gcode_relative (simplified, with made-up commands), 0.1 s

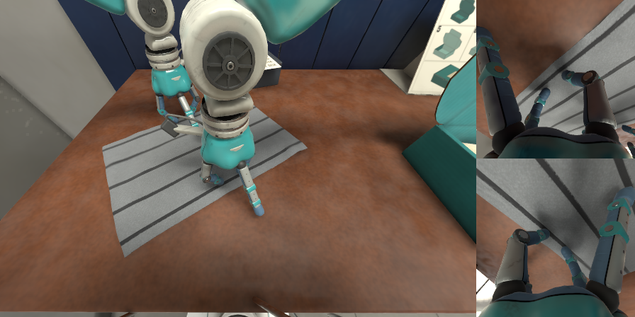R 319 16 21, 1 0 -100, 56 -83 0, 30, tips 0 -22 123, 94 0 111, 0 22 123, -90 0 114. L 504 148 21, -1 0 -100, 57 -82 0, 30, tips 0 22 123, 96 0 109, 0 -22 123, -96 0 109. Base. Head 0 52. Camera 152 0 286, 62 0 -79, 0 -100 0

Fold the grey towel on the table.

T1 G91 G1 X0.0 Y0.0 Z-0.7 A0.0 B0.0 C0.0 S30.4
T2 G91 G1 X0.0 Y-0.1 Z-1.7 A0.0 B0.0 C0.0 S29.9
